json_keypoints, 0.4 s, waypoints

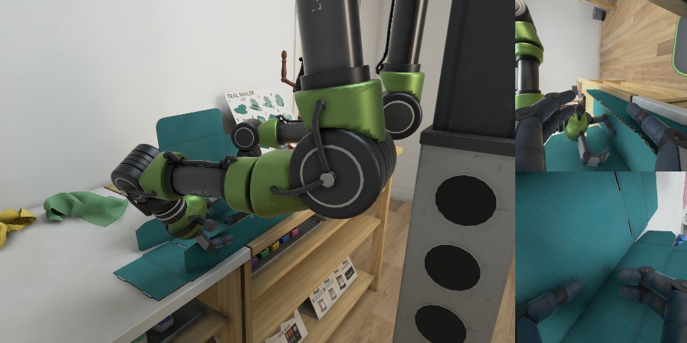R 435 -12 25, 32 59 -74, 34 66 67, 42, tips 0 -30 130, 12 29 131, -12 29 131. L 292 76 101, -19 -92 -35, 5 35 -94, 71, tips 0 45 144, 12 -43 145, -12 -43 145. Base. Camera -161 576 436, 58 -75 -32, -79 -61 -1
{"right": {"points": [396.2, -82.6, 113.7, 423.9, -32.4, 3.8, 445.1, 8.5, 45.4], "thumb": [0.0, -30.2, 129.6], "index": [11.5, 28.8, 130.6], "middle": [-11.5, 29.2, 130.9]}, "left": {"points": [315.0, 185.6, 143.1, 294.5, 91.5, 58.3, 289.5, 59.9, 143.0], "thumb": [0.0, 44.5, 143.9], "index": [11.5, -43.1, 145.4], "middle": [-11.5, -43.1, 145.4]}, "base": [0.0, 0.0, 0.000]}

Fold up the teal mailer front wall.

{"right": {"points": [394.4, -84.1, 102.5, 419.4, -37.6, -12.3, 446.4, 13.9, 41.9], "thumb": [0.0, -49.2, 134.5], "index": [11.5, 29.2, 130.5], "middle": [-11.5, 29.0, 130.8]}, "left": {"points": [362.6, 150.0, 150.3, 345.3, 71.1, 51.9, 336.8, 28.0, 124.8], "thumb": [0.0, 38.6, 143.9], "index": [11.5, -43.2, 145.3], "middle": [-11.5, -43.2, 145.3]}, "base": [-0.1, -0.1, 0.000]}
